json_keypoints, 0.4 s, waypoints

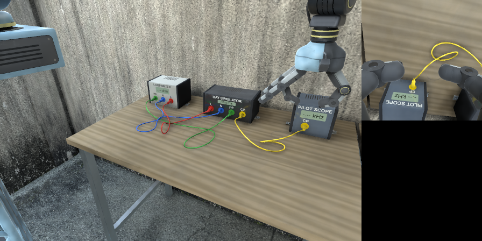R 691 -470 207, 0 0 -100, -37 93 0, 44, tips 0 -35 158, 30 124 157, 0 33 160, -30 124 157. Camera 15 -660 489, 60 66 -46, 72 -69 -5
{"arm": {"points": [691.0, -469.6, 327.1, 703.0, -499.6, 207.1, 679.4, -439.6, 207.1], "thumb": [0.0, -35.0, 157.8], "index": [30.3, 124.4, 157.4], "middle": [0.0, 32.8, 160.1], "ring": [-30.3, 124.4, 157.3]}}

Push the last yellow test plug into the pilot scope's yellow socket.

{"done": true}
